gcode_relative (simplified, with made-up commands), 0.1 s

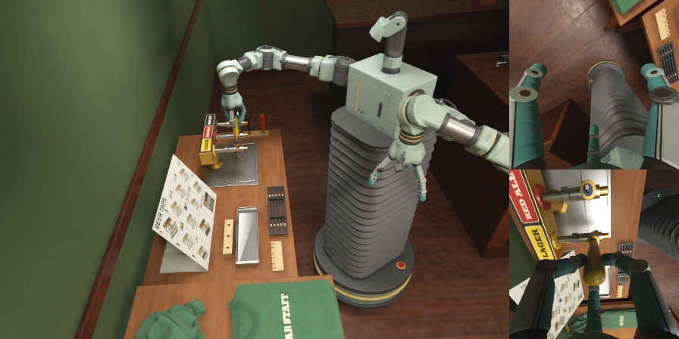R 504 -397 329, 0 1 -100, -42 91 1, 24, tips 0 -20 146, 18 9 146, -17 10 147. L 334 358 450, 0 0 -100, 84 -54 0, 142, tips 0 82 147, 71 -41 147, -71 -41 147. Base. Camera 1059 855 1204, -34 -68 -65, -86 51 -8

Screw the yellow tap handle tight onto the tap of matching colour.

T1 G91 G1 X-0.8 Y0.4 Z0.0 A0.2 B0.4 C-12.0 S9.3
